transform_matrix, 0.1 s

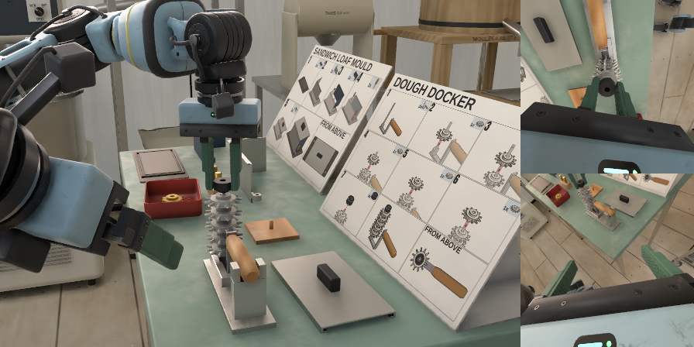R 466 -85 235, 26 71 -65, 92 -38 -4, 110. L 541 283 150, 0 0 -100, -99 12 0, 27. Camera 589 -498 434, 1 94 -33, 100 -1 -1
right matrix: 0.280 0.924 0.260 0.466 0.591 -0.380 0.711 -0.085 0.756 -0.045 -0.653 0.235; gripper: 0.110
left matrix: -0.124 -0.992 0.002 0.541 -0.992 0.124 0.000 0.283 0.000 -0.002 -1.000 0.150; gripper: 0.027

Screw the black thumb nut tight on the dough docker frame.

right matrix: 0.280 0.924 0.260 0.466 0.592 -0.380 0.711 -0.085 0.756 -0.045 -0.653 0.235
left matrix: -0.546 -0.838 -0.002 0.541 -0.838 0.546 0.000 0.284 0.001 0.002 -1.000 0.149; gripper: 0.000
